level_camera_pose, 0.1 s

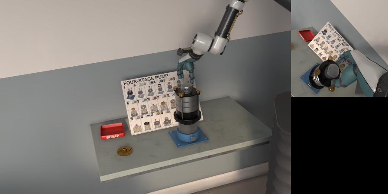R 146 549 1340, 0 100 0, -48 0 88, 71, tips 15 4 124, 24 89 126, 6 90 125, -10 40 66, -22 39 60. Base. Camera 880, -4 43 90, 100 9 0
R536637585500600500452500588071t500500500i500500500m500500500r500500500l500500500 B500500500

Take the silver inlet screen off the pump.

R536643585500600500452500588071
